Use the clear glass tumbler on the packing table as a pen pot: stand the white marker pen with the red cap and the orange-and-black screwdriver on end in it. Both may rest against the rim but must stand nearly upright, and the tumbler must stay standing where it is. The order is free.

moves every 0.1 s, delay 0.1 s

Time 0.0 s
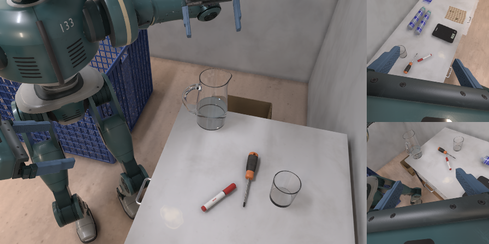C546 R438621357568551553561501421110e349643347 L518601428511562422401513497110e518628515

hold
R500497500 L500497500
R500491500e500491500 L500490500e500491500
R500482500e500482500 L500482500e500482500
R500476500e500477500 L500476500e500477500
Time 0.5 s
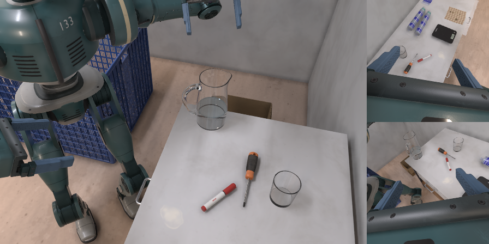C546 R438618357568551553561501421110e349642347 L518598427511562422401513497110e518627515

R500474500e501475499 L500474500e501475499
R500474500e501476499 L500475500e501475499
R500479501e500479500 L500479500e500479500
R500486500e498483502 L500486500e498485502
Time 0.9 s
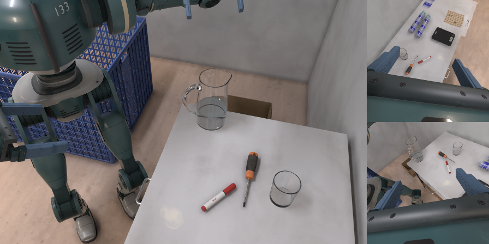C546 R438607357568551553561501421110e349631346 L518588428511562422401513497110e519616514

hold
hold
hold
hold
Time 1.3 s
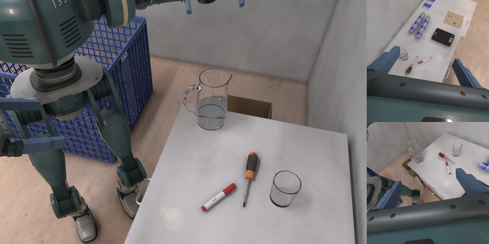C546 R438605357568551553561501421110e349627347 L518585427511562422401513497110e518612515

hold
L502507501
L505517502
L509529504501500500500
L512540505502500499500
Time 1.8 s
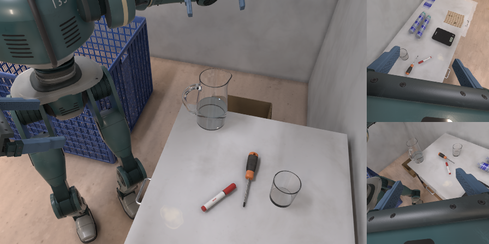C546 R438605356568551553561501421110e349627347 L519589428511562422401513497110e517616515

L515549504503500499500
L517555503504500498500e474534511
L518558502506499497500e474526513
L518557501508499497496
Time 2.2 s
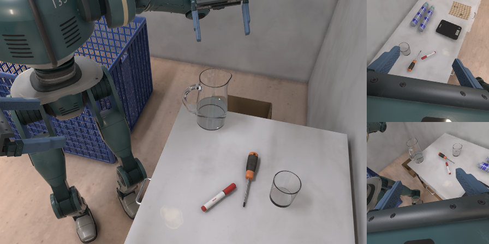C546 R438605357568551553561501421110e349627347 L525609430512565425401515498110e508631519

L518557499509499496500
L518558497510499496491
L517557494510500496500
L517556491511500496488
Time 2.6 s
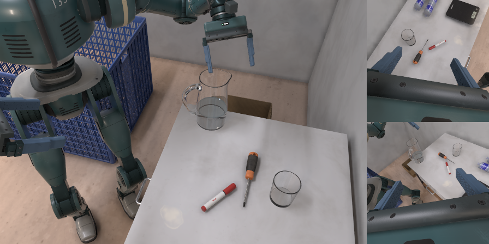C546 R438605357568551553561501421110e349627347 L533633429516573434402520499097e500637523

L517556487512500495500
L517554484512500495484
L515549480512500496500
L513545478512500496482
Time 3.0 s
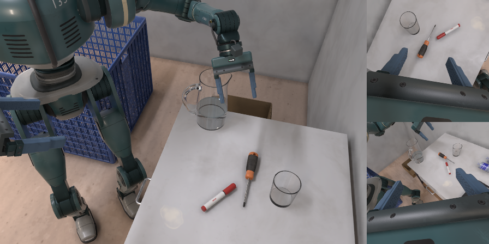C546 R438605357568551553561501421110e349627347 L540658424521582447404526504076e504633522

R500500500 L511539479512500496500e528484472
L510533480511500496500e519503467
L508529479510500496487e508523462
L506531475512500497500e502534455
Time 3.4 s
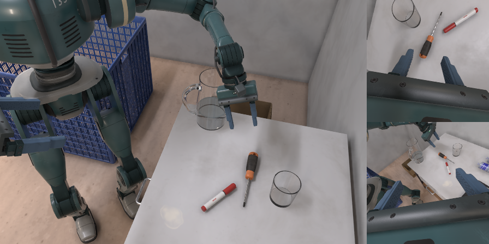C546 R438605357568551553561501421110e349627347 L545676416525589462405531509058e515628510

L505533471515500497490e500534446
L503537467518501496500e497531435
L500539465520502496500e492526429
L497538467521502496500
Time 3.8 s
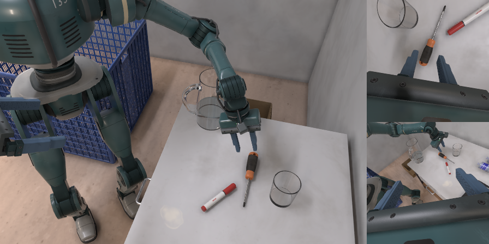C546 R438605357568551553561501421110e349627347 L548690405530594482407532516040e515643487

L494533473519501497500e491507440
L494525482512501498500e496499462
L496515492e500496483
L498507498e501497496
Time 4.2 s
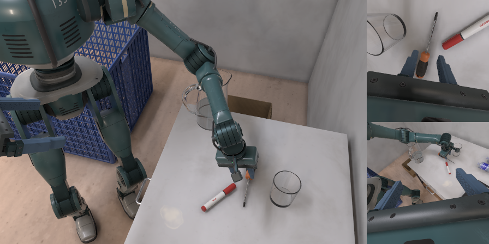C546 R438605356568551553561501421110e349627347 L547704393533594506409531527040e512647462

L499503500500500500500
L500501500
hold
L501501500
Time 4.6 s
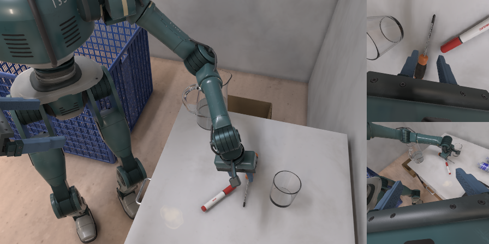C546 R438605357568551553561501421110e349627347 L546706392534594507409531527040e512646461

L504505502
L507511503
L509517504
L509520503500500500488
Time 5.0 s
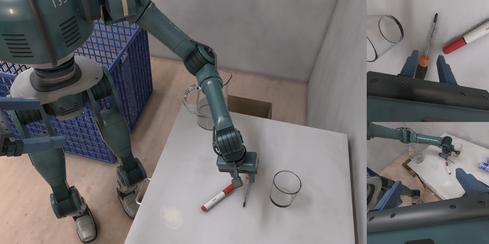C546 R438605357568551553561501421110e349627347 L549709393534594507409531527040e512646461

L508516502
L506511501499500500482
L504508500
L502508501
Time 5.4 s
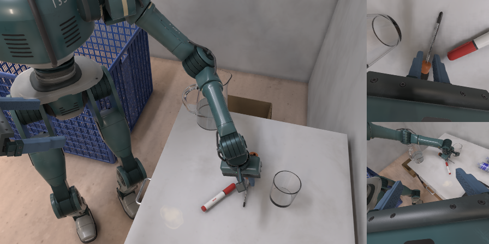C546 R438605357568551553561501421110e349627347 L552716394533594506409531527021e511647460

L502506500
L502504500
L501502500
L500501501500500500497
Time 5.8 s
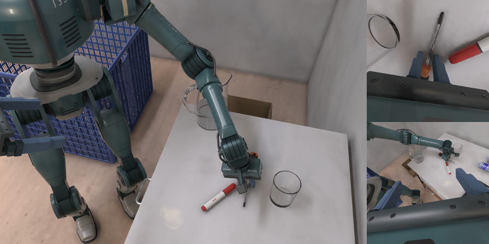C546 R438605357568551553561501421110e349627347 L553718394533594506409531527021e511647459

hold
hold
hold
hold
L500500500500499500482
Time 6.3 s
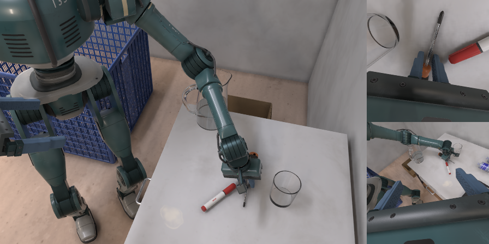C546 R438605357568551553561501421110e349627347 L552718394533594506409531527018e511647459

hold
hold
hold
L500497499
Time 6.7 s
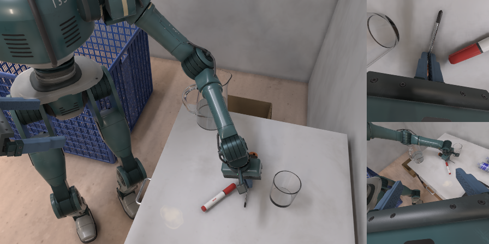C546 R438605357568551553561501421110e349627347 L552718394533594506408531526005e510647459

L501491499500500499500
L504482498499498497500
L512469494494491493500e513487505
L519460490489484489500e515483505
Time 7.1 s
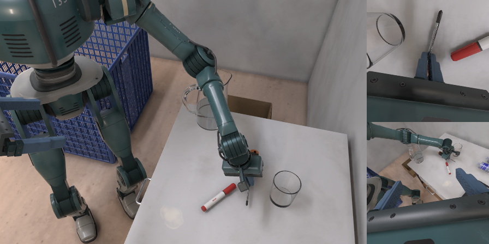C546 R438605357568551553561501421110e349627347 L554713394536593506409534523005e511647460

L525456488485480486500e515481504
L527455486482479484500e515479502
L528455485480479484500e515477500
L527456484479480485500e512479498
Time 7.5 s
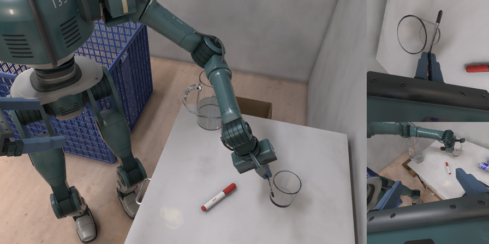C546 R438605357568551553561501421110e349627347 L564694388555584498417554486005e518638462

L525458484477481486500e510480497
L523460484476482486500e509480497
L521462486475483487500e508480497
L518465486473484488500e508479496
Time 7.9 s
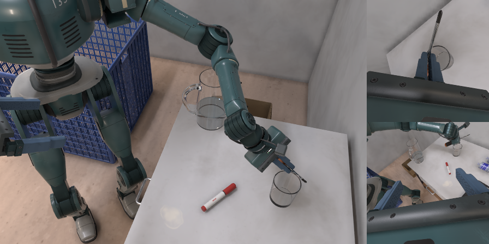C546 R438605357568551553561501421110e349627347 L575676382573568489438558447005e523629461

L514470488473486489500e509473496
L511475491474488489500e510465494
L509480495475490490500e509459492
L507485499476492492500e506459489
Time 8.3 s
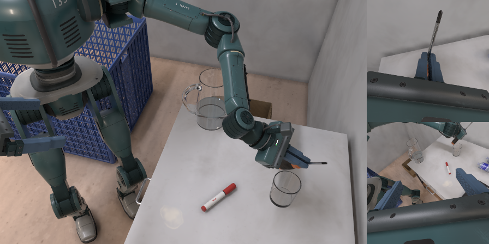C546 R438605357568551553561501421110e349627347 L581664377586548482460539417005e527618459

L504490502477493493500e502461487
L501494506478494494500e498461480
Re499499500 L501497508480495494500e494465478
Re499501500 L501500508484497495500e493476479
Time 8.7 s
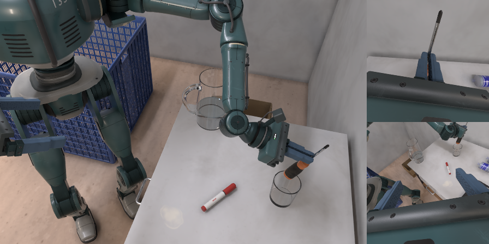C546 R438605357568551553561501421110e349627347 L582660379592532476471513405005e528601453

L501504507489498497500e494488485
L500503504494498499500e496495490
Le498498495
hold
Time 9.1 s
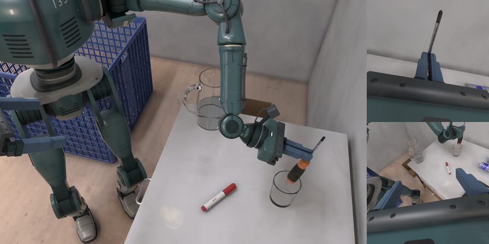C546 R438605357568551553561501421110e349627347 L582661381594525475474501403005e526594446

hold
hold
hold
L501505502500500499500
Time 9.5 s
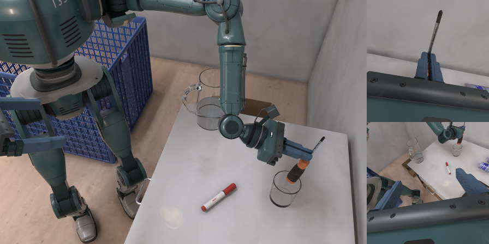C546 R438605357568551553561501421110e349627347 L582661381594525475474501403005e525594446

L502512504501501498500e497505492
L502522502501500498500
L502530499
L501534499
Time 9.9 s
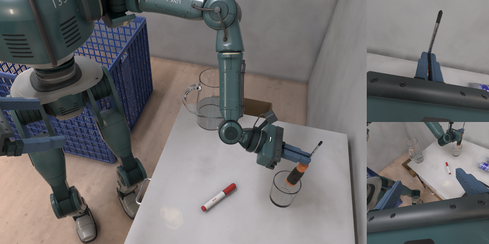C546 R438605357568551553561501421110e349627347 L583668382594523475474502403005e524597443

L501533500e492524488
L500527500e492520489
L500521499e493516492
L500516499e494512494
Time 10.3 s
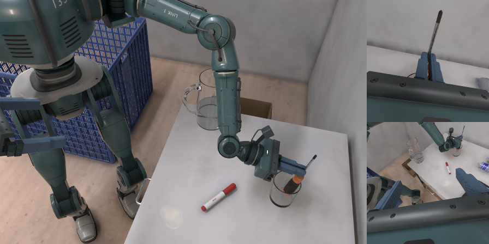C546 R438605357568551553561501421110e349627347 L583681381594523475474502403005e521607438

L501512500
L500508500
L500505500
L500505500
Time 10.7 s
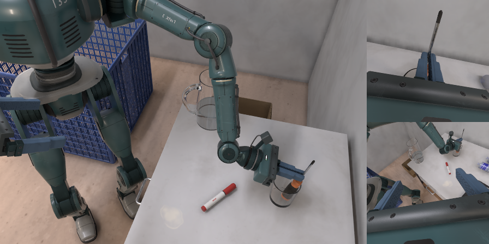C546 R438605357568551553561501421110e349627347 L584686381594523476474502403005e519612436

L500504500
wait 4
L500500501
hold
L500500501
